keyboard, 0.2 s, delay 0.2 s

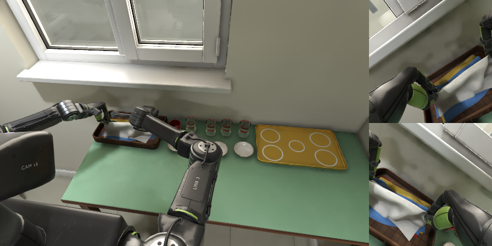R -207 728 719, -9 98 18, 12 -17 98, 0, tips 17 38 124, 17 51 126, 5 47 124, -10 43 56, -22 42 51. L -397 727 752, 16 98 13, -22 17 -96, 0, tips 18 -31 124, 25 -45 124, 6 -44 124, -10 -43 56, -22 -42 51. Base. Camera 819, -3 71 70, 100 5 0

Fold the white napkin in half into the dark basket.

R> d1 f7 w8 L> d1 f7 w7
